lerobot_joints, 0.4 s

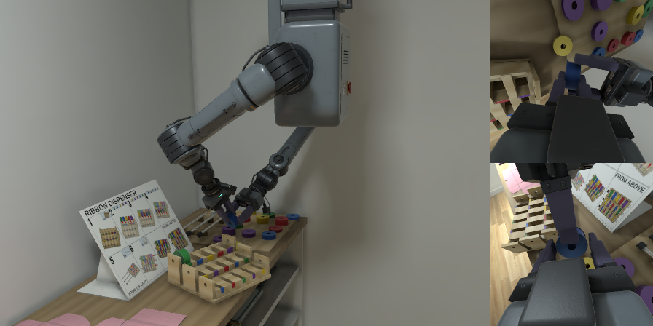R joints 4 65 -65 107 0 9 31, 319 -182 136, 41 74 -52, 88 -48 0, 65. L joints 57 2 -95 74 -54 -5 124, 329 -163 150, -25 -45 -85, -42 -75 52, 26. Torso joints 761. Base. Camera -230 1409 677, 29 -94 -20, -96 -29 -3
{"right_j1.pos": 3.9, "right_j2.pos": 64.7, "right_j3.pos": -64.8, "right_j4.pos": 106.5, "right_j5.pos": -0.5, "right_j6.pos": 9.4, "right_j7.pos": 30.9, "right_grip.pos": 69, "left_j1.pos": 56.8, "left_j2.pos": 2.2, "left_j3.pos": -95.2, "left_j4.pos": 74.4, "left_j5.pos": -54.2, "left_j6.pos": -4.7, "left_j7.pos": 124.1, "left_grip.pos": 27, "t1.pos": 760.9, "forward.pos": 0.0, "left.pos": 0.0, "turn_left.pos": 0.0}

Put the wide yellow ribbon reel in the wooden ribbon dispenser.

{"right_j1.pos": 3.7, "right_j2.pos": 65.1, "right_j3.pos": -64.7, "right_j4.pos": 106.7, "right_j5.pos": -0.3, "right_j6.pos": 9.6, "right_j7.pos": 31.0, "right_grip.pos": 81, "left_j1.pos": 57.0, "left_j2.pos": 2.3, "left_j3.pos": -95.1, "left_j4.pos": 74.4, "left_j5.pos": -54.3, "left_j6.pos": -4.6, "left_j7.pos": 124.1, "left_grip.pos": 0, "t1.pos": 761.0, "forward.pos": 0.0, "left.pos": 0.1, "turn_left.pos": 0.0}
